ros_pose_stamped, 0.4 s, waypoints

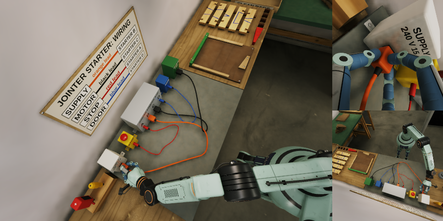R 725 377 62, 89 -3 -46, 20 -88 43, 20, tips 0 -21 145, 7 5 141, -20 14 146. Base. Camera 416 275 908, 29 -31 -91, -87 -48 -11
pose: {position: {x: 0.7251, y: 0.3773, z: 0.0623}, orientation: {x: 0.831, y: 0.203, z: 0.498, w: 0.139}}
gripper: {position: 0.0198}
thumb: {thumb_x: 0.0000, thumb_y: -0.0213, thumb_z: 0.1450}
index: {index_x: 0.0066, index_y: 0.0046, index_z: 0.1408}
middle: {middle_x: -0.0199, middle_y: 0.0140, middle_z: 0.1459}
base: {forward: 0.0000, left: 0.0000, turn_left: 0.000}

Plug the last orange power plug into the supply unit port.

pose: {position: {x: 0.7349, y: 0.3762, z: 0.0597}, orientation: {x: 0.831, y: 0.202, z: 0.500, w: 0.138}}
gripper: {position: 0.0212}
thumb: {thumb_x: -0.0020, thumb_y: 0.0118, thumb_z: 0.1240}
index: {index_x: -0.0182, index_y: -0.0104, index_z: 0.1158}
middle: {middle_x: 0.0203, middle_y: -0.0119, middle_z: 0.1120}
base: {forward: 0.0001, left: 0.0000, turn_left: 0.000}
